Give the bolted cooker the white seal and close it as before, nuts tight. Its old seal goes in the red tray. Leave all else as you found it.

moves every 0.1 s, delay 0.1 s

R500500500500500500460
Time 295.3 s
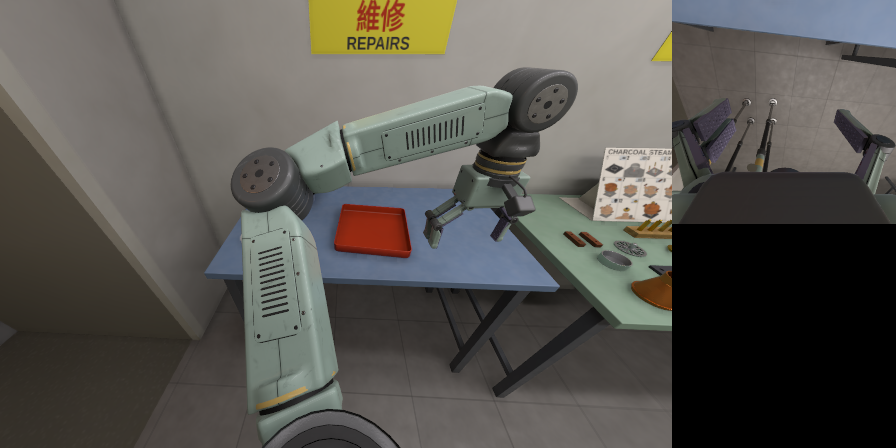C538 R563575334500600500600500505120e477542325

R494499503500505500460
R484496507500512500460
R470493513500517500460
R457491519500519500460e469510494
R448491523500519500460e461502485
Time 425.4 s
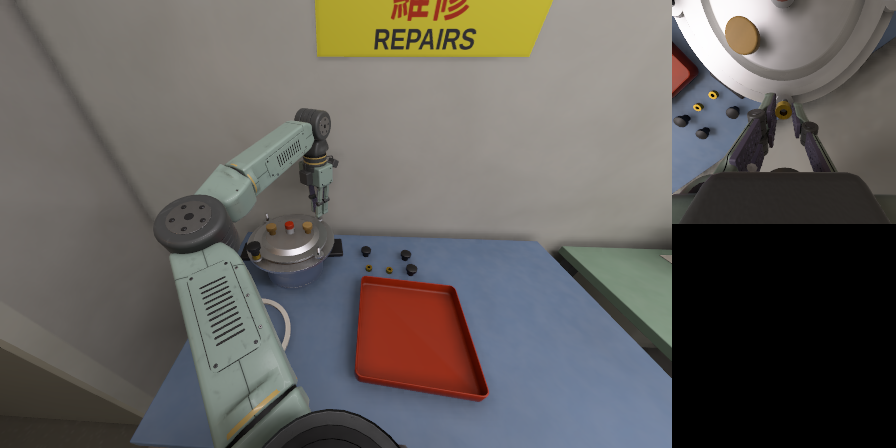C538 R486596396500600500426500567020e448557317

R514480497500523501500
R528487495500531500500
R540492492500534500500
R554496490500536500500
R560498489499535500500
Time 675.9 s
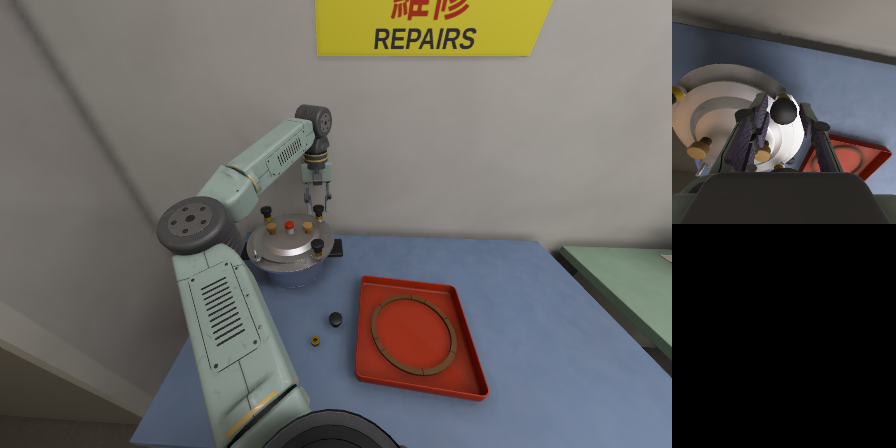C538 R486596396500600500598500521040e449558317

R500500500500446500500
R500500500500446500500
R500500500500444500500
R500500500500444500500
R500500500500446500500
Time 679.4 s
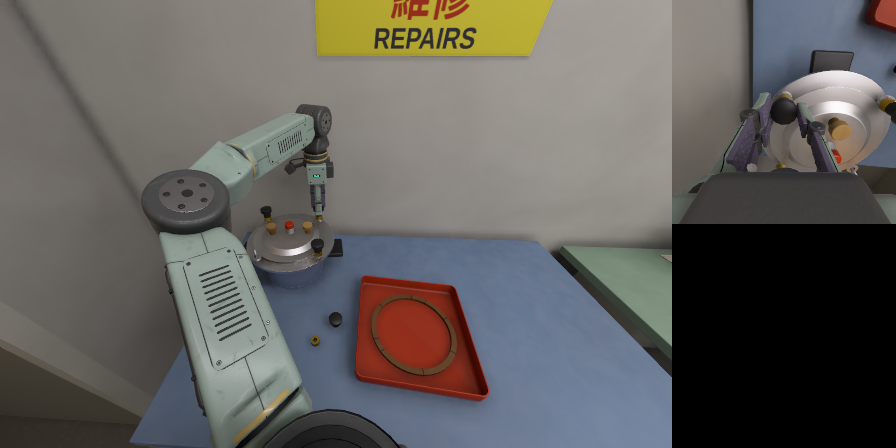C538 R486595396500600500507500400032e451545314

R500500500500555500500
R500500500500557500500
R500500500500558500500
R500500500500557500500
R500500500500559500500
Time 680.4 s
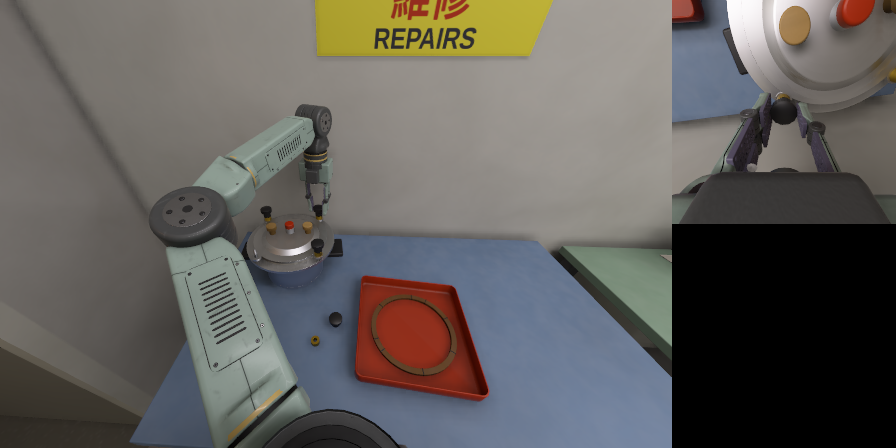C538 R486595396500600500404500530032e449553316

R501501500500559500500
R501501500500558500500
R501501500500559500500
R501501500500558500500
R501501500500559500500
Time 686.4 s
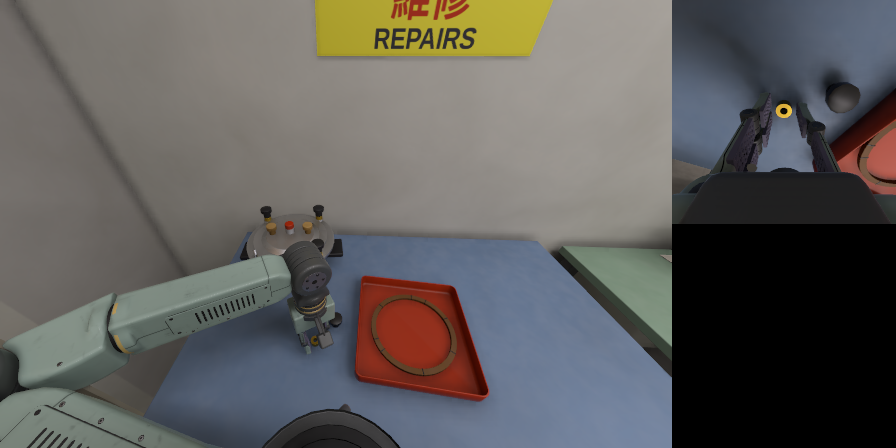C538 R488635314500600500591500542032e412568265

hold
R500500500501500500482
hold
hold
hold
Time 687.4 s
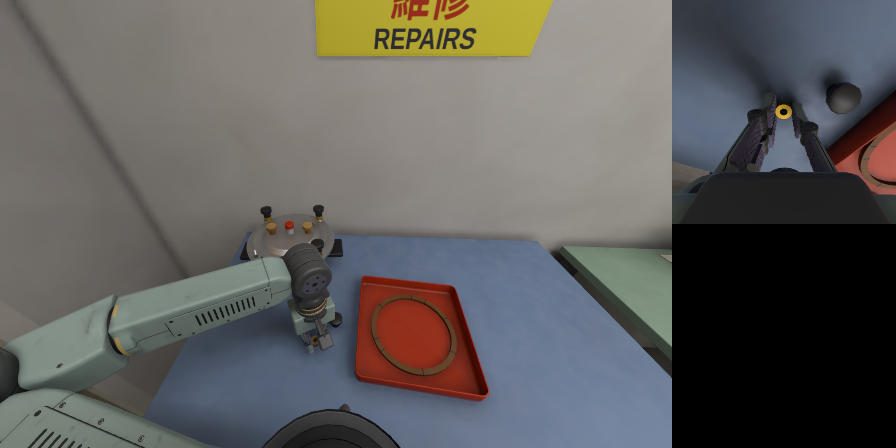C538 R488635314500600501591500542019e412568265

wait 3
R500489500
R500476500500499500500
R500460500499491500500
R499449500499481500500
R498439502500472500500
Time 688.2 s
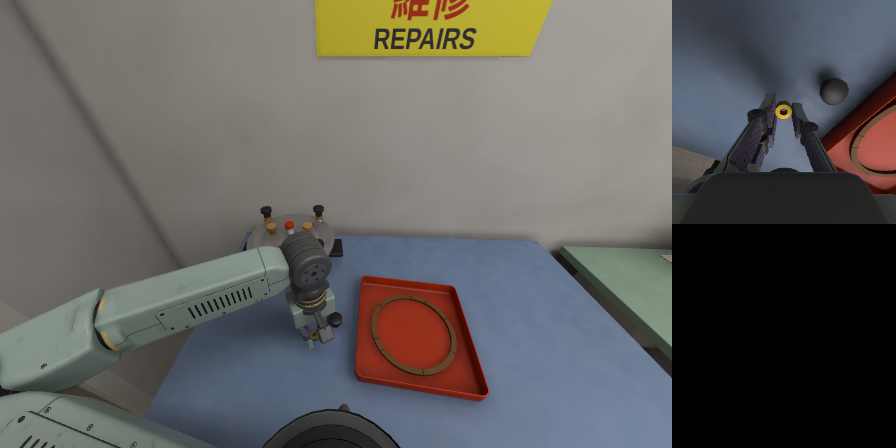C538 R488626314500600500588500547019e412563264

R496435504500466500500e511456485
R491436509499464500500
R485440515499462500500e509473492
R478455522500462500500e505488498
R471472529500462500500e501500505
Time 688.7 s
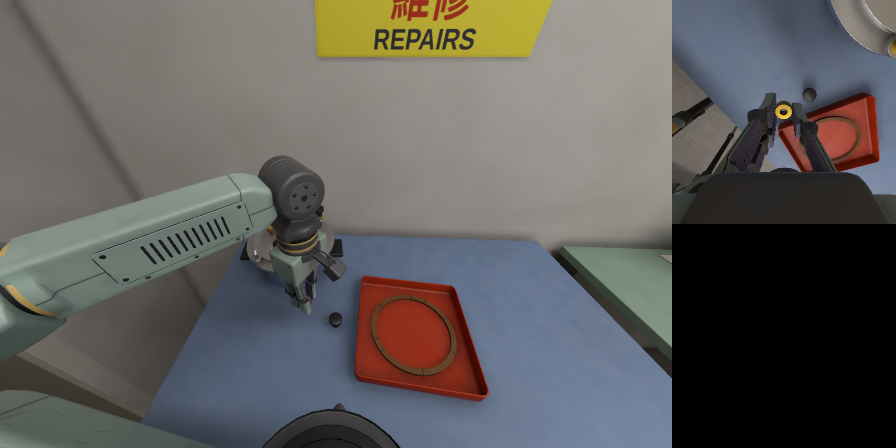C538 R484595318500600500549500587019e417545258

R463488536500462500500e501500506
R457496543500462500500
R452500547500462501500
R451501548501463501500e501505518
R455504544501463501500e500510520
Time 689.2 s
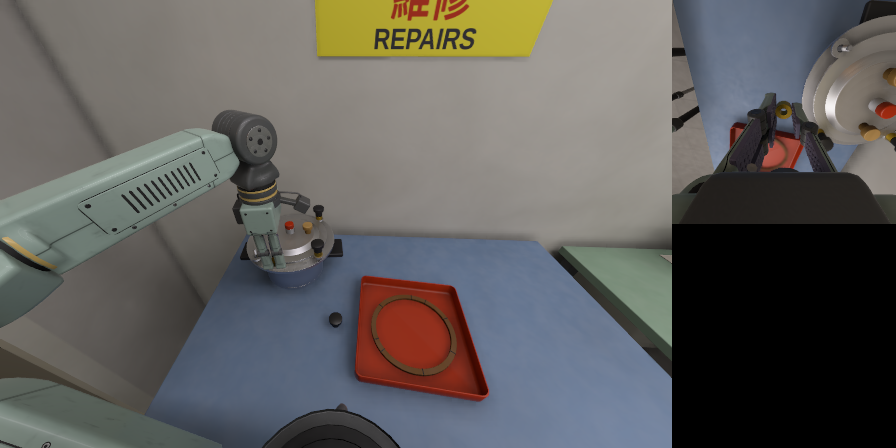C538 R465587337501600499484501599019e419543261

R463507537501463501500
R475509525501466502500
R485510514501472501500
R493510507501483501500
R497508503501493500500
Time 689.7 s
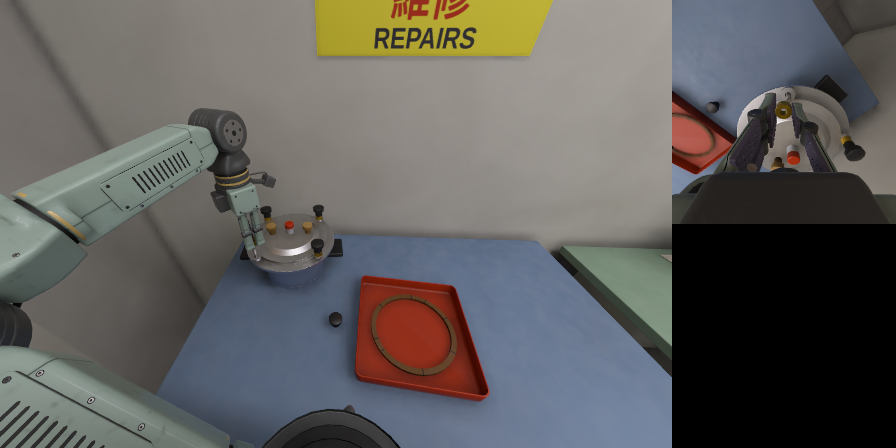C538 R448590353500600500430500572019e420544268

R500505501
R500503500
hold
R500501500
hold
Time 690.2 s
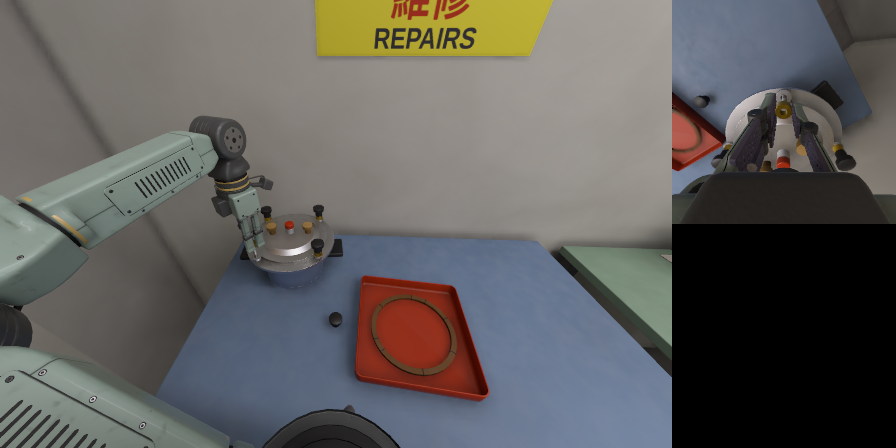C538 R448593353500600500426500567019e420545268

hold
R500505500
R500510501
R500511501
R500507500
hold
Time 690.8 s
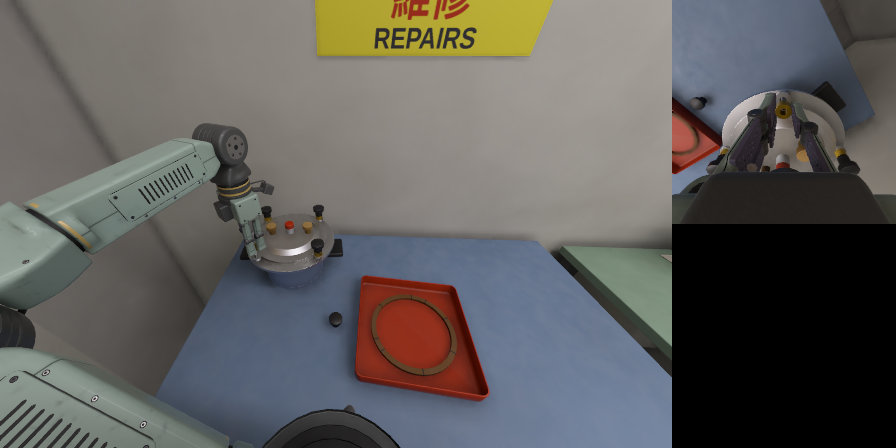C538 R448596354500600500426500567019e419546268

hold
hold
R500508500
R500515500
R500515500
R500508500
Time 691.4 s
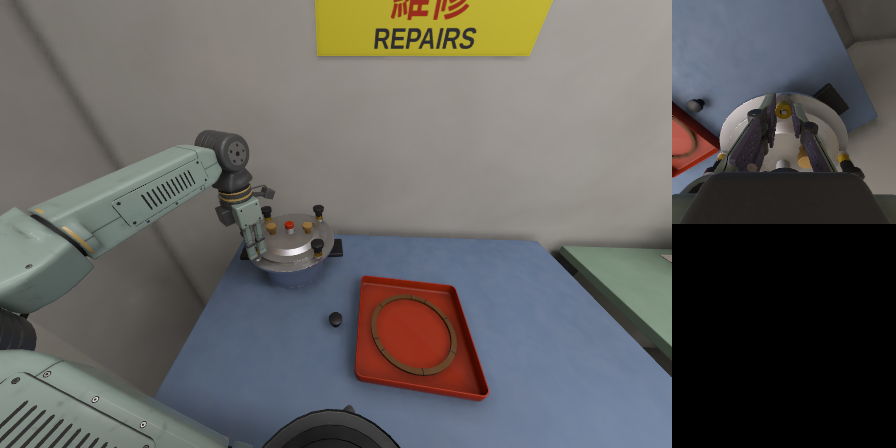C538 R448600354500600500426500567019e418548268

R500504500
R500501500
hold
hold
R500501500500500500510
R500501500500500500509
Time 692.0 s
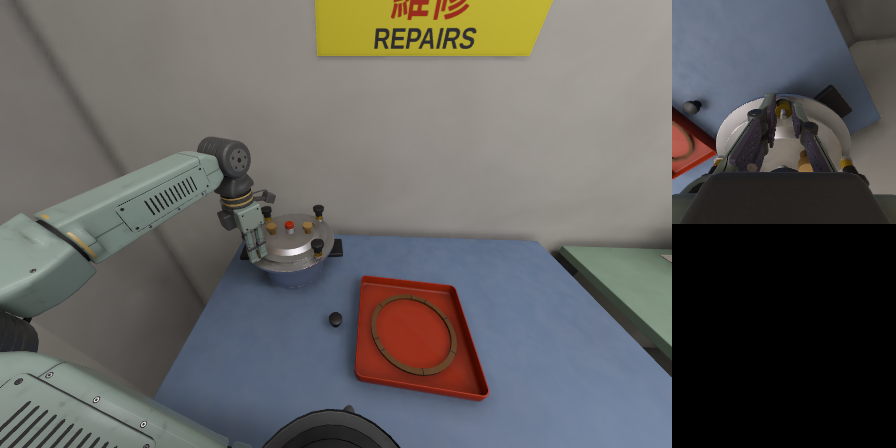C538 R448602354500600501426500567019e418549268

hold
hold
R500495500
R500486500
R503478498500497500517
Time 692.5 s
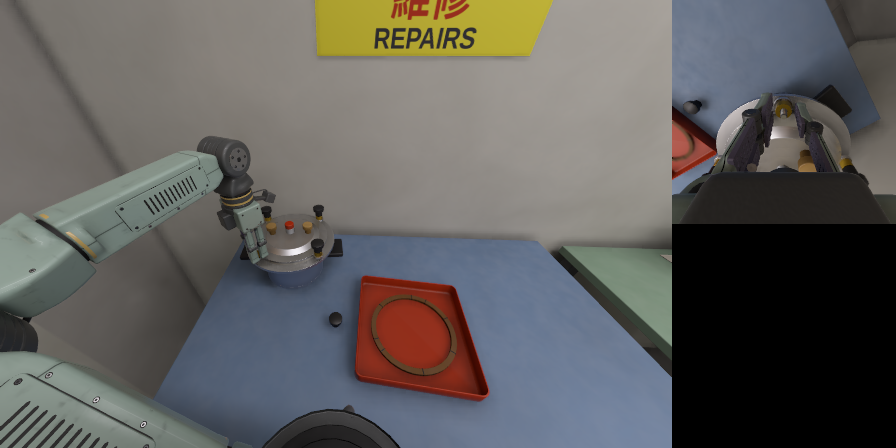C538 R448601354500600500426500567028e418549268

R509476495500493500500
R520480489499489500500e503492499
R534487482499486500500e500498499
R546493476500483500500e500499499
R552497472500483500500e500502502
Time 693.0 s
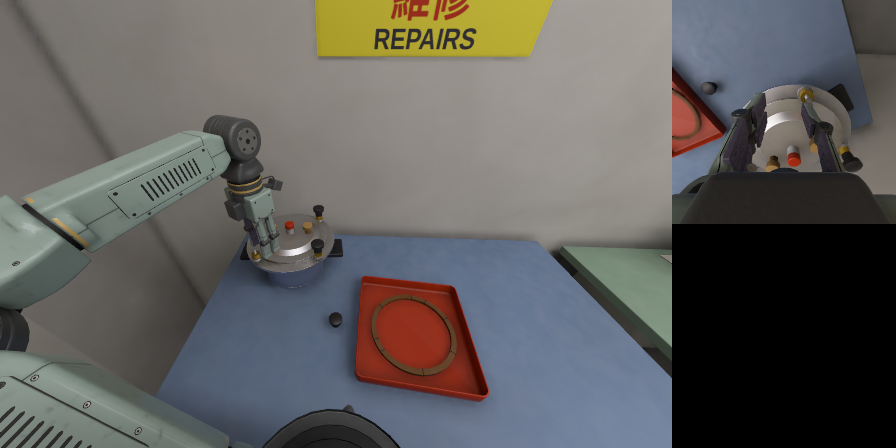C538 R458591348500600500416500554046e420545268

R556499470500482500500e503497504
R556501470499483499500e503500511
R553502472499483499500e504500515
R547506475499482499500e503507520
R539516480500482500500e504504517
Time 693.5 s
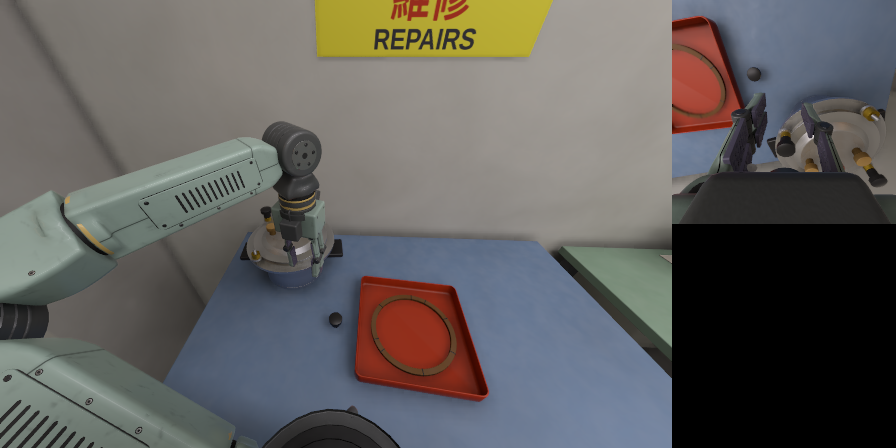C538 R483591335500600500404499528045e421544271

R532529484500483499500e502511517
R525543487500483499500e499519518
R517554492499483499500e497521516
R510554495500483499500e498516510
R504547497500482499500
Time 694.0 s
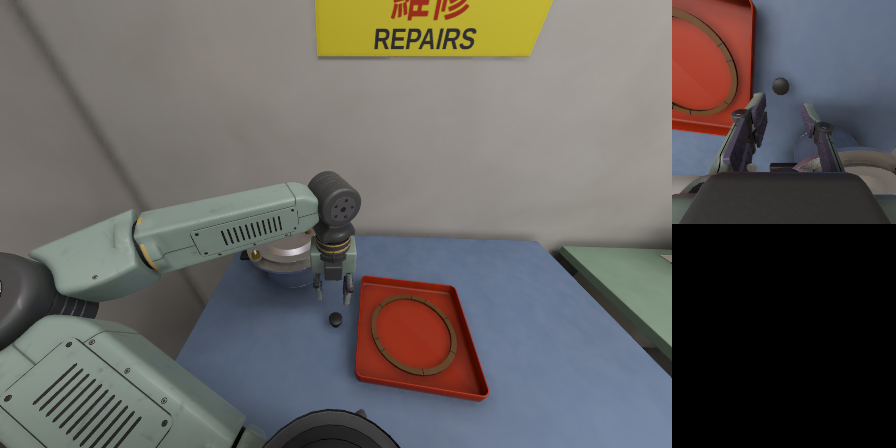C538 R499611327499600500400499494045e422550280

R501534499500485499500
R500524500500489500500
R500514500500493500500
R500508500
hold
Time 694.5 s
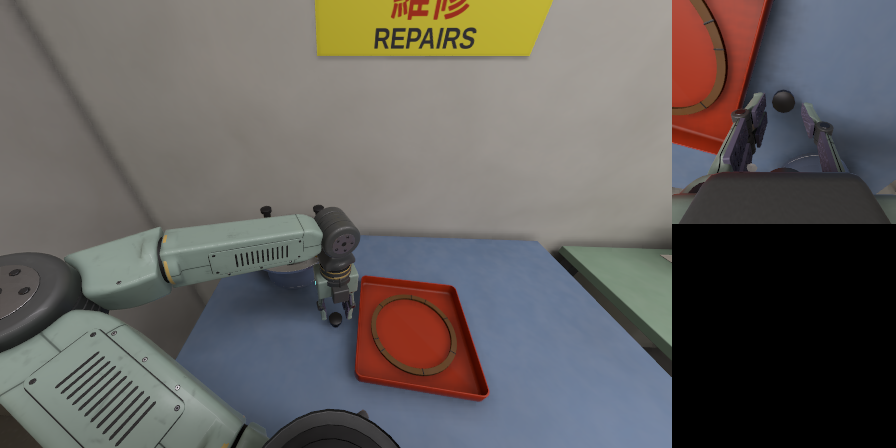C538 R500625326500600500404500473046e421554283

R500501500
R500500500
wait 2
R500507500
R500514500
R500516500
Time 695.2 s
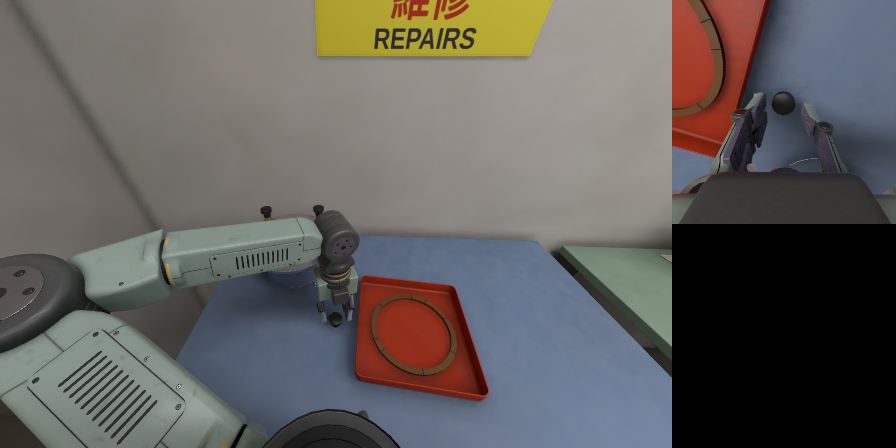C538 R500628326500600500404500473045e421554283

R500512500
R500508500501500500500
R501505500
hold
R500501500
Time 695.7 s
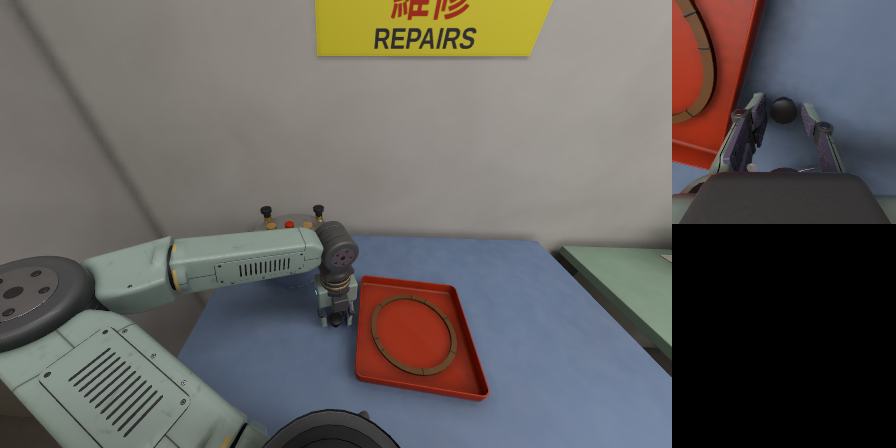C538 R500633326500600500404500473046e421557284

hold
R500500500500500500477
hold
hold
hold
hold
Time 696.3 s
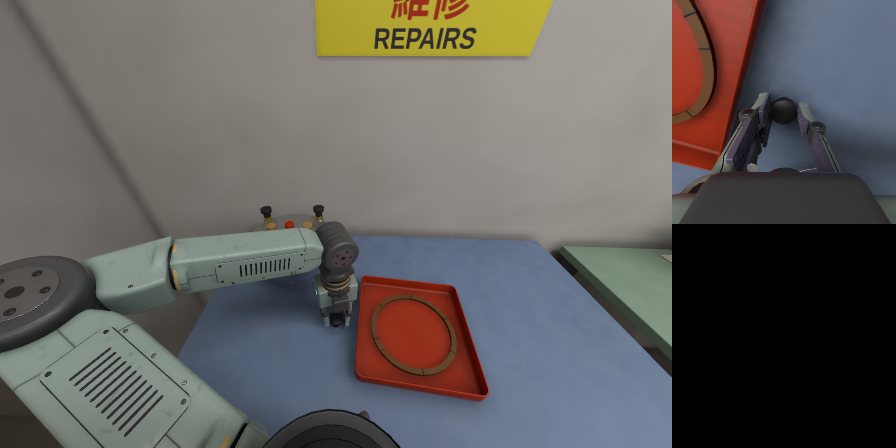C538 R500633326500600500404500473033e421557284

hold
hold
hold
hold
hold
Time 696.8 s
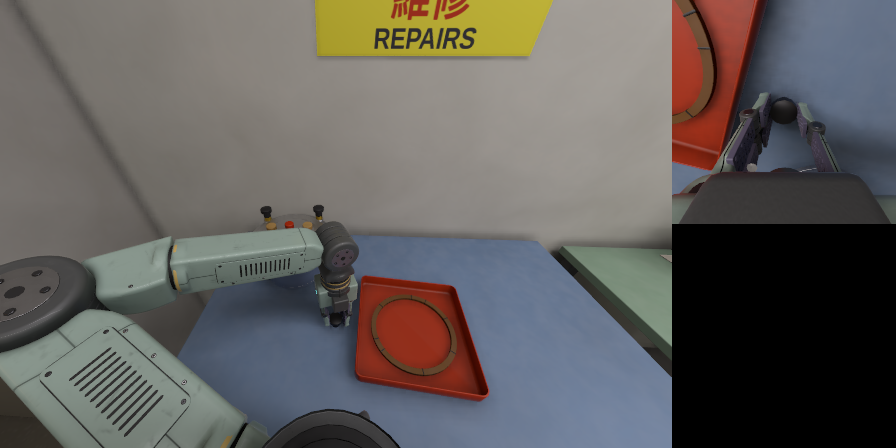C538 R500633326500600500404500473032e421557284

R500490499
R500478499500499500500
R500464500500492500500
R500454501500484500500e502488494
R498444501499474500500e501489493
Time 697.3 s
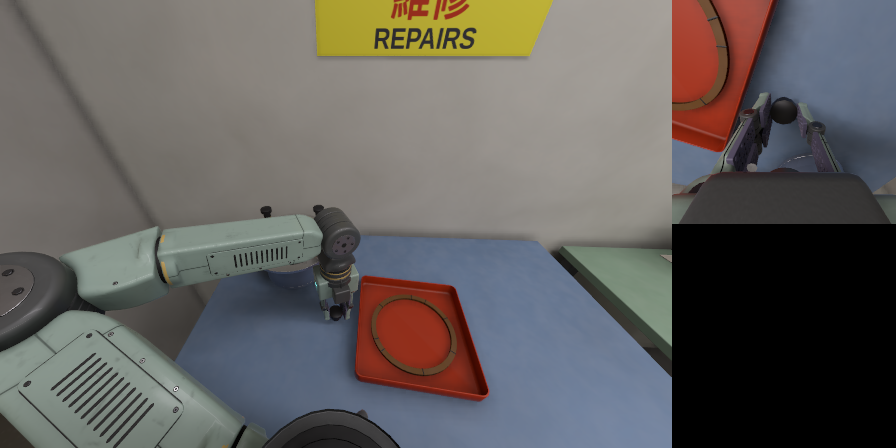C538 R500622326500600501406500466032e421553282

R497439502499467500500e502489495
R492436504499463500500e504483492
R487439507500463500500e505475485
R479451511500462500500e503482486
R472464515499462500500e500492489
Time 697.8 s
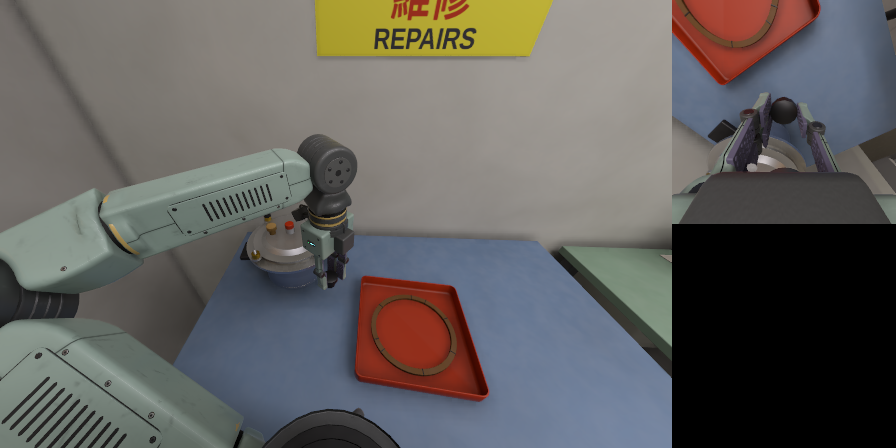C538 R496591328500600501441501420032e423545277

R463480520499463500500e497496486
R455491524500463501500e498492482
R448498527500462501500e498493482
R445500530500462500500e498497488
R444501530501463500500e494510498
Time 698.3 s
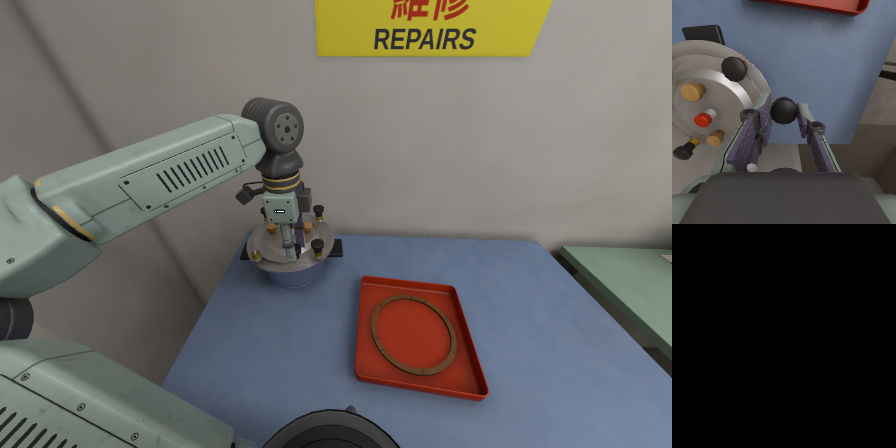C538 R474583340501600499504499400032e422541269

R444502529501464501500e495510502
R451505526500463501500e499503502
R461508521500464501500e503496501
R476510513501469501500e502496500
R486511508501476501500e501498499
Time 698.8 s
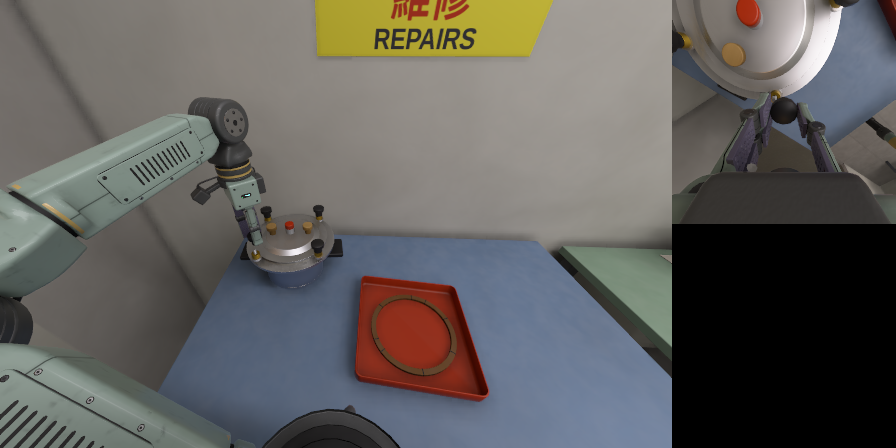C538 R450586352501600500563499422032e421543269

R494509503500486501500
R499506501
R500503500
R500502500
R500502500
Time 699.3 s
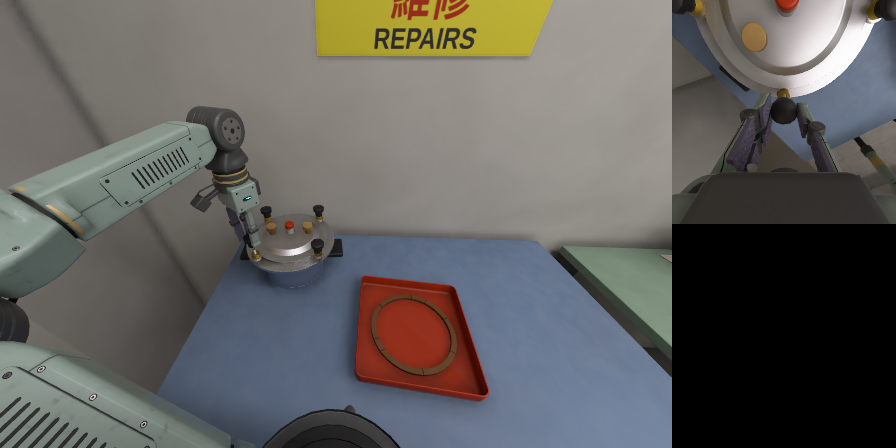C538 R448589353500600500575500434032e421542268

hold
hold
hold
R501505500
R501510500
R501513500
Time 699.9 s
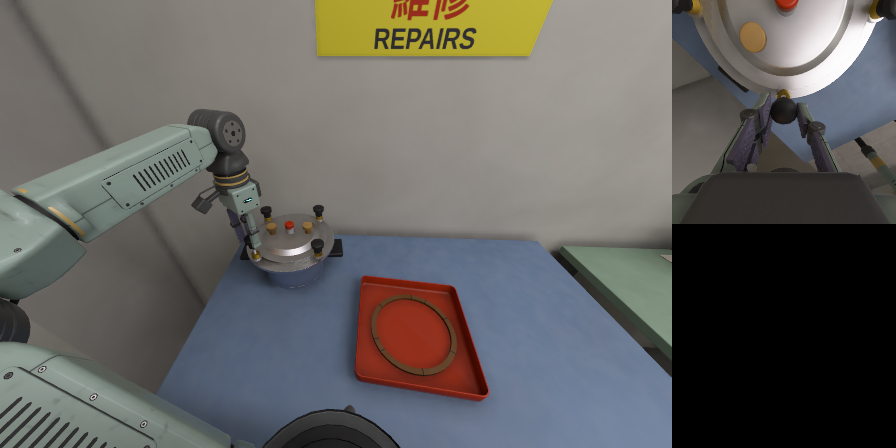C538 R448591353500600500575500434032e421543269

R500511501
R500508501
R499510501
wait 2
R499506501
R499502501
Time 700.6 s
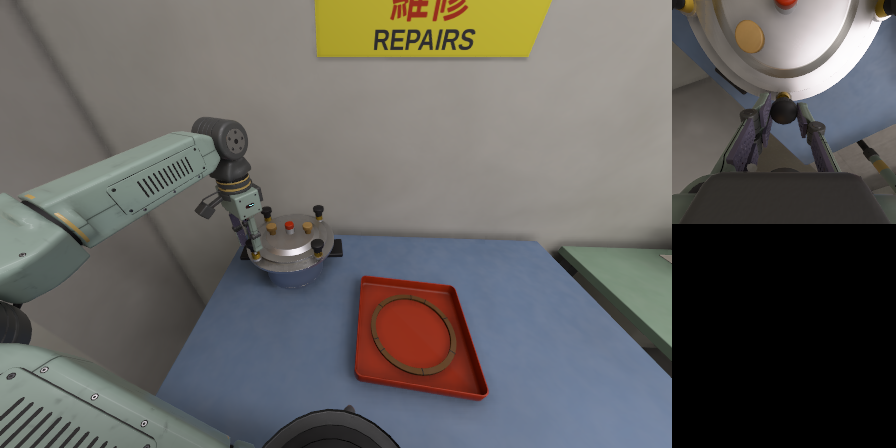C538 R448593354500600500575500434032e420544269

R500500501
R500498500
hold
hold
hold
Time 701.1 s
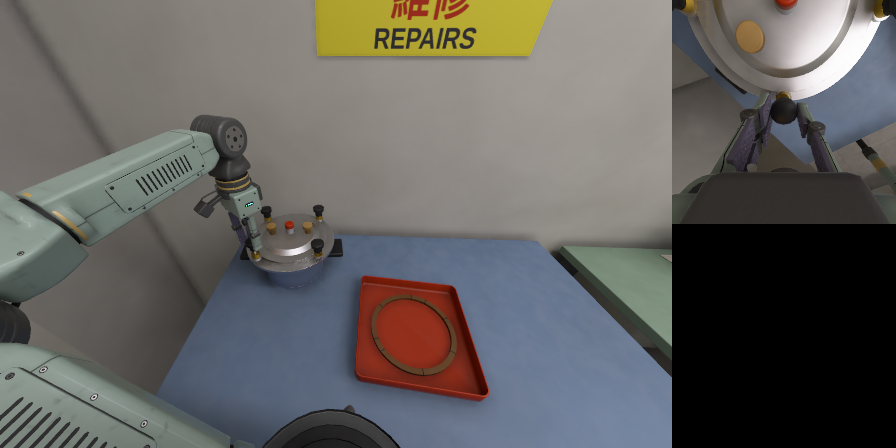C538 R448592353500600500575500434032e420544269

R500503500
R499505500
R499507500
R499508500
R499508500500500500500
hold
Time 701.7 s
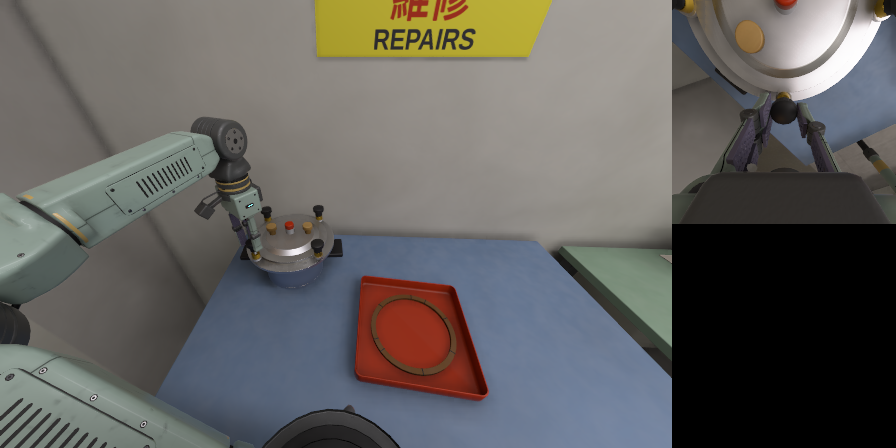C538 R448593354500600501575500434032e420544269

hold
R499505501
R499502501
hold
hold
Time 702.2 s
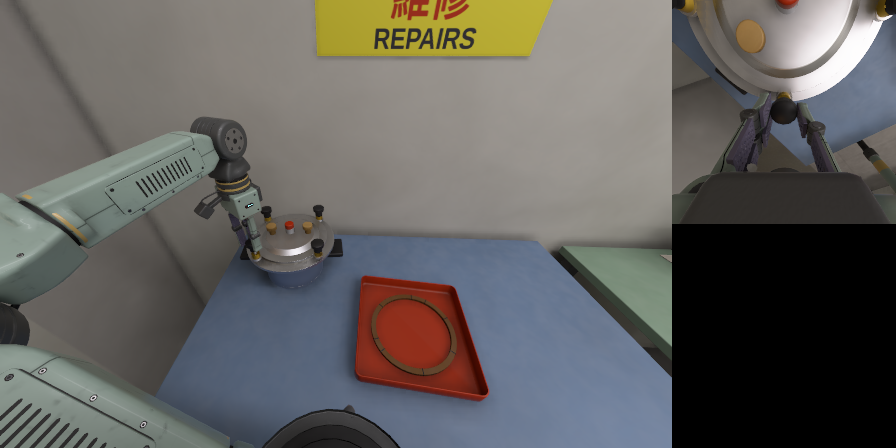C538 R448593354500600500575500434032e420544268

R500499500
hold
R500500500
R500503500
R500506500
